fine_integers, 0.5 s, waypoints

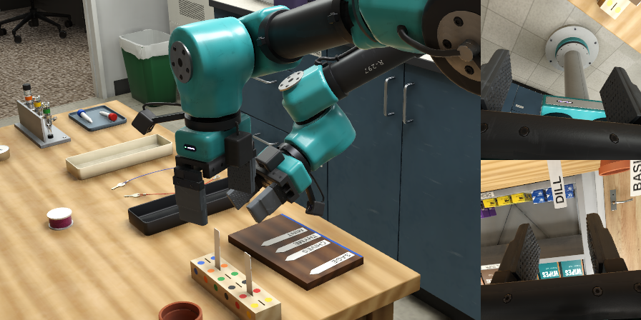R 745 12 134, 33 82 -47, -93 37 -1, 50. L 632 234 268, 0 0 -100, 0 -100 0, 94. Camera 70 953 709, 54 -74 -39, -82 -57 -5
74539,1228,13374,-12048,17676,7186,5038,63186,23369,26808,31397,-15,12,9400

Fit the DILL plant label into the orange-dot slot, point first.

73761,-957,15938,-12071,17664,7198,5038,63175,23359,26817,31404,-14,15,9400
